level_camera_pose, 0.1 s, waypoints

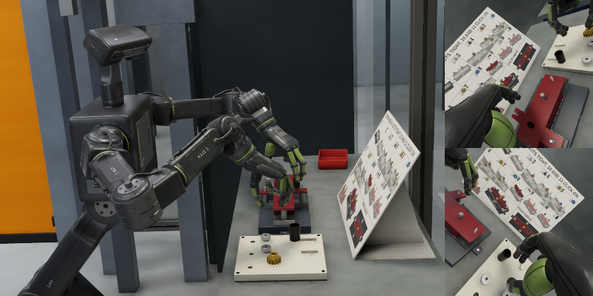R 80 570 1451, 1 100 0, 100 -1 8, 34, tips 15 23 124, 24 72 125, 7 71 126, -10 41 66, -22 39 60. L 130 582 1688, 0 100 0, -79 0 62, 91, tips 15 6 124, 24 -100 126, 7 -100 125, -10 -40 66, -21 -39 59. Base. Camera 703, -2 28 96, 100 7 0
R520642613501600500600499508034t500500500i500500500m500500500r500500500l500500500 L533645672500600500421500562091t500500500i500500500m500500500r500500500l500500500 B500500500

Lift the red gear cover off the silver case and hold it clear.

R520643613501600500600499508034t501499499i500499500l500501499 L532653672500600500421500561091l500501499
